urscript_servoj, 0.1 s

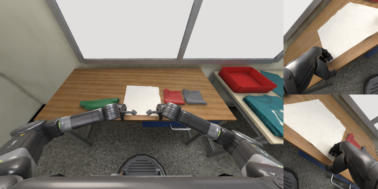R joints 33 37 -59 121 18 -87 62, 387 -121 858, -8 -1 -100, 100 4 -8, 40, tips 15 19 124, 21 74 125, 4 75 125, -12 74 122, -27 77 109. L joints 45 42 -74 121 22 -83 73, 388 123 858, -7 0 -100, -100 3 7, 40, tips 15 -20 124, 21 -74 125, 5 -75 125, -12 -74 121, -28 -76 109. Torso joints 355. Base. Head 0 49. Camera 73 0 1445, 66 0 -76, 0 -100 0
servoj([0.5734, 0.6481, -1.0360, 2.1083, 0.3207, -1.5166, 1.0835]) # right
rq_move(149) # right
set_thumb([0.015, 0.019, 0.124]) # right
set_index([0.021, 0.074, 0.125]) # right
set_middle([0.004, 0.075, 0.125]) # right
set_ring([-0.012, 0.074, 0.122]) # right
set_little([-0.027, 0.077, 0.109]) # right
servoj([0.7866, 0.7247, -1.2939, 2.1105, 0.3893, -1.4445, 1.2758]) # left
rq_move(149) # left
set_thumb([0.015, -0.020, 0.124]) # left
set_index([0.021, -0.074, 0.125]) # left
set_middle([0.005, -0.075, 0.125]) # left
set_ring([-0.012, -0.074, 0.121]) # left
set_little([-0.028, -0.076, 0.109]) # left
set_torso([0.355])
set_base([0.000, 0.000, 0.0000])
set_head([-0.0013, 0.8487])

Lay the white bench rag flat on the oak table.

servoj([0.5200, 0.6728, -1.0624, 2.1651, 0.1986, -1.4865, 1.1285]) # right
set_ring([-0.012, 0.075, 0.122]) # right
servoj([0.7441, 0.7465, -1.3187, 2.1642, 0.2723, -1.4364, 1.3140]) # left
set_ring([-0.012, -0.075, 0.121]) # left
set_little([-0.027, -0.077, 0.109]) # left
set_base([0.000, 0.000, -0.0004])
